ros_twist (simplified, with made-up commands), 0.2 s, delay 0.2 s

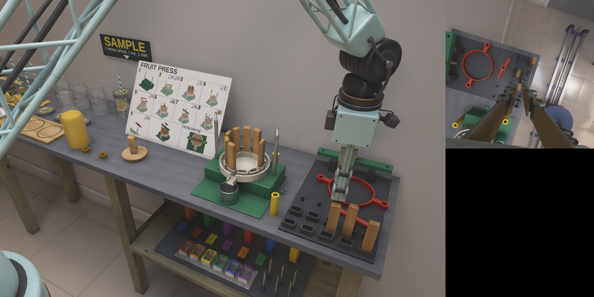R 655 -516 168, 0 0 -100, -99 -16 0, 20. Camera -55 -586 737, 72 41 -56, 48 -88 -2

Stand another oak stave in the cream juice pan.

twist: {linear: {x: 0.004, y: -0.001, z: -0.096}, angular: {x: 0.00, y: 0.00, z: 0.00}}
gripper: {position: 0.020}
